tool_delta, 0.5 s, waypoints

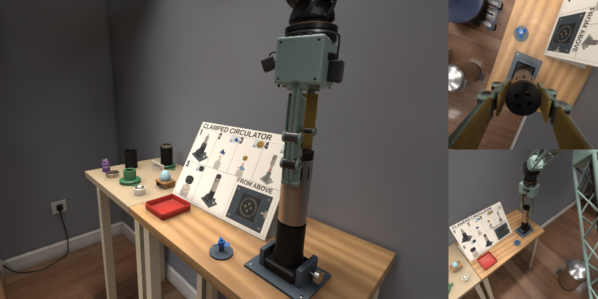R 152 153 490, 0 100 0, 55 0 84, 57. Camera 395, 1 23 97, 100 -3 0

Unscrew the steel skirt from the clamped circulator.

R500500497500500431491
